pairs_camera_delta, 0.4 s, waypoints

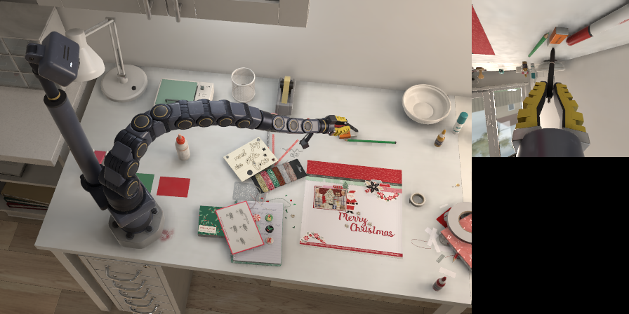R 342 -101 1704, 82 -5 56, -32 -87 38, 6. Camera 1501, -3 -53 -85

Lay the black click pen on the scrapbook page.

position x=-27 y=+3 z=-2 rotation rx=-1.0 ry=-1.3 rz=+0.9 grip=-6
